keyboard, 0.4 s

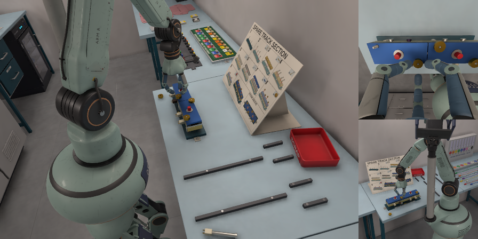R -78 562 881, 1 100 0, -32 0 -95, 32, tips 0 -24 147, 21 12 146, -21 12 147. Base. Camera 677, -8 63 77, 99 13 0

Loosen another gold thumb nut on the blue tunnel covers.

> a2 f23 j1 x1
